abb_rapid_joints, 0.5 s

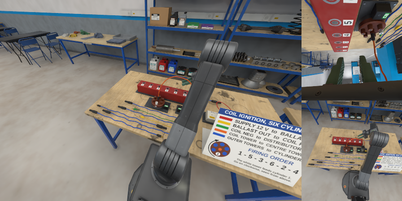R joints 10 48 57 52 97 67, 624 34 202, -13 82 -56, -99 -15 0, 29. Torso joints 453. Base. Head 22 44. Camera -91 30 659, 67 26 -70, 37 -93 0
MoveAbsJ [10.4,48.0,57.0,52.3,96.9,66.7], vmax, fine, tool0;
g_MoveTo 29.5;
Set_torso [453.3];
Set_base [0.0,0.0,0.0];
Set_head [21.6,44.2];

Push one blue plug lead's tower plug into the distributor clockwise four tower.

MoveAbsJ [2.0,55.9,43.2,54.6,94.7,70.7], vmax, fine, tool0;
Set_base [0.0,-0.2,0.0];
